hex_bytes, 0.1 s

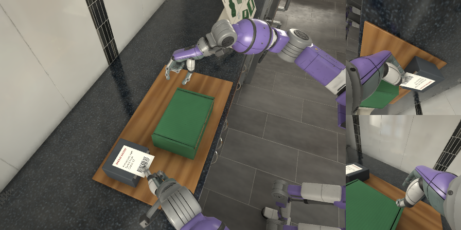R -7 568 575, -30 91 -30, -95 -24 21, 29, tips 15 17 124, 15 77 125, 6 44 74, -10 40 66. L -104 644 253, -61 17 77, -24 -97 3, 0, tips 15 -41 124, 17 -49 125, 6 -44 72, -10 -40 64. Base. Camera 732, -3 81 59, 100 4 0

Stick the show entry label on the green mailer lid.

800800800800800800B318008008008008008008008008008008008007FB8257FC800800800FFF8008008008008008008008007F18008007F1800800800
